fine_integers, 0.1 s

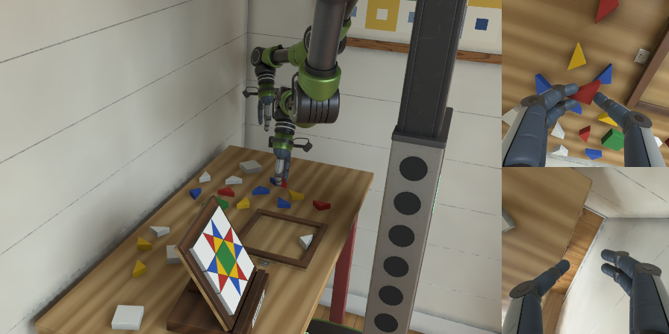R 449 -443 92, 0 0 -100, 50 -87 0, 45, tips 0 -32 146, 12 31 147, -12 31 147. L 268 -89 77, 4 -4 -100, -16 99 -5, 21, tips 0 20 145, 12 -19 146, -12 -18 146. Base. Camera -176 1320 846, 32 -84 -45, -93 -37 3
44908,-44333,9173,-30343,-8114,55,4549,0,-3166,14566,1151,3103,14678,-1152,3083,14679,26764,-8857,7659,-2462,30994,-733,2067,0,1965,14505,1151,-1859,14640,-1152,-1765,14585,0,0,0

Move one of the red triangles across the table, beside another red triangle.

44888,-44326,9182,-30337,-8113,51,4558,0,-3160,14571,1151,3054,14670,-1151,3092,14673,21846,-13286,7608,-5596,30714,-1296,590,0,1501,14382,1151,-1429,14526,-1151,-1483,14511,4,0,0
